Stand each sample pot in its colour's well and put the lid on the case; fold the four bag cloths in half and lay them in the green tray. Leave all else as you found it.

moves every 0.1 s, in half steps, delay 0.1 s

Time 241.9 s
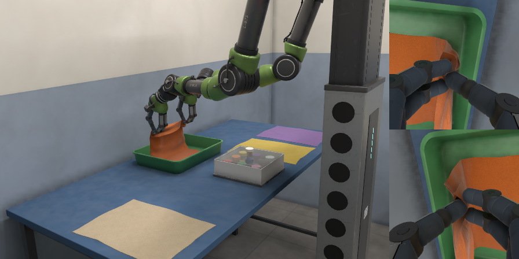C515 R483600677478596516578528443000t500504641i512517645m488518645e588536628 L453600637478596516422472557000t500500641i512489645m488488644e533536552

R476532518 L476532518499500498500
R479526515499500498500 L481526514499500498500
L489516508
R498508504
hold
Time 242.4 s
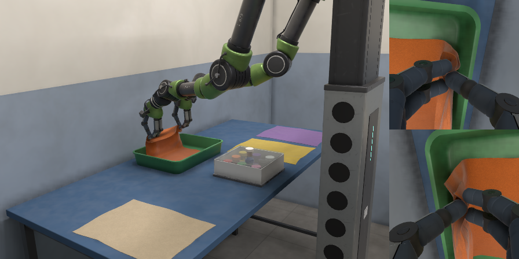C515 R479605680479597515578526443000t500504641i512517645m488518645e582534631 L449605640479597515422474557000t500500641i512489645m488488644e528534557

hold
hold
hold
R508510494498500497500 L510510493498500497500
R518518487495500494500 L519520486495500494500
R527526480494500492500 L529526479494500492500
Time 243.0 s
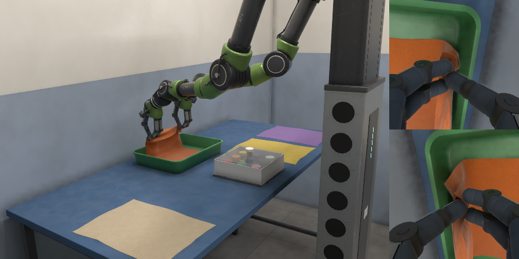C515 R479606680480597515578525443000t500504641i512517645m488518645e582534631 L450606639480597515422475557000t500500641i512489645m488488644e528534557

R532528479494500492500 L534528475494500492500
R532530479494500492500 L534530475494500492500
R532530479493500490500 L535530477493500490500
R532534479493500490500 L532532479493500490500
R529534482493500490500 L531534478493500490500
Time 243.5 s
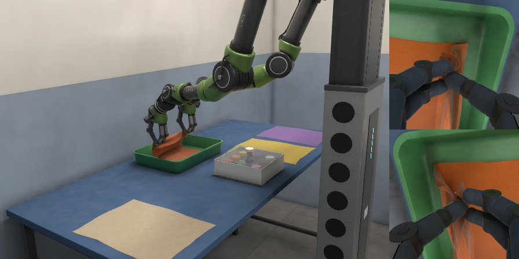C515 R485611676486598511579518442000t500504641i512517645m488518645e584535630 L456611635485598511421482558000t500500641i512489645m488488644e530535554

R526536481493500490500 L529536479493502490500
R524536482493500490500 L527538480493502490500
R524538482493500490500 L526538481493500490500
R524538485494500492500 L527540483493500490500
R522540486494500492500 L525540484493500490500
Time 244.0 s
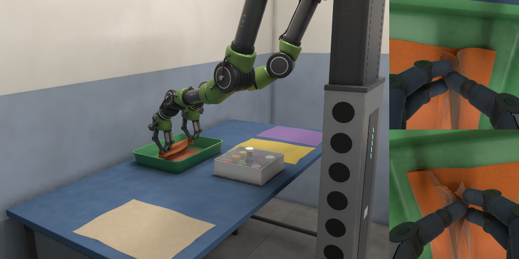C515 R491619672493600505580509441000t500504641i512517645m488518645e585535630 L463619631493600505420491559000t500500641i512489645m488488644e531535554

R522540486493500490500 L524540482494500492500
R519536486494500492500 L521536485494500492500
R518530487495500494500 L519532486495500494500
R511520492496500495500 L513520491496500495500
hold
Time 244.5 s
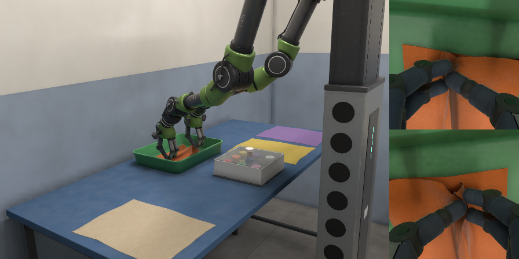C515 R496627669499600501581501441000t500504641i512517645m488518645e583534630 L468627627499600501419499559000t500500641i512489645m488488644e530535555

hold
hold
hold
R498504501 L498504501
R497508502 L495508504
R494510505 L492510506
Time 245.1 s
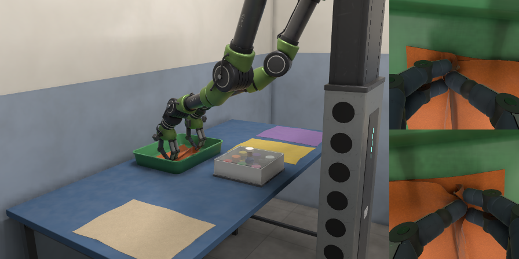C515 R496628668501600500581499441000t500504641i512517645m488518645e581533631 L468629627501600500419501559000t500500641i512489645m488488644e530534556

R495512506 L494510505
R496512505 L495510504
R495508504 L496510501m500512495
hold
L499506498
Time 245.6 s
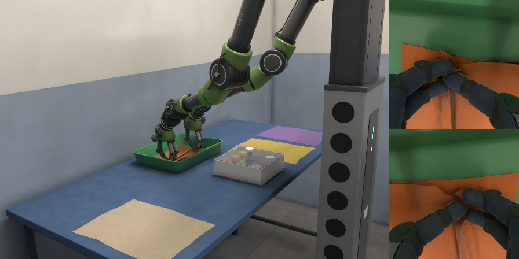C515 R494630669501600500581499441000t500504641i512517645m488518645e578532632 L467630628501600500419500559000t500499641i512489645m488488644e528533558

hold
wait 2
R500502500
R500504500
hold
R502504499 L502502499
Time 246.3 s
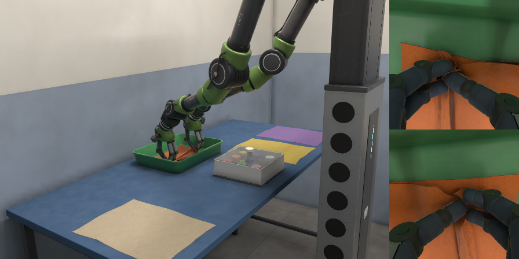C515 R494631669501600500581499441000t500504641i512517645m488518645e578532633 L466630628501600500419500559000t500499641i512489645m488488644e527533559

R502504499
hold
L500504497
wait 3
R503502500t500511493i500489496m500488496 L503504498t500490494i500511495m500510496
R506502498t500494500i500497499m500497499 L505504496t500506501i500500499m500499500
R508502497t500475504i500508501m500507501 L508504494t500519504i500487502m500488502
R508502494t500470504i500512502m500511502 L509502491t500526505i500483502m500484503
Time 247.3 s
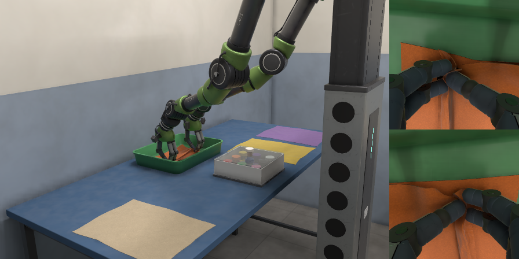C515 R495631669501600500581499441004t500497642i512517645m488518645e579532632 L467631628501600500419501559002t500505642i512487645m488486645e528533558

R507502492t500474503 L508500494t500526504i500484502m500485502
R509502491t500482501 L508500494t500520502m500492501
R510502493t500487500 L508502497t500514500
R508502494t500491500m500502500 L508502494t500509500i500499500
R508504494t500494500 L508502494
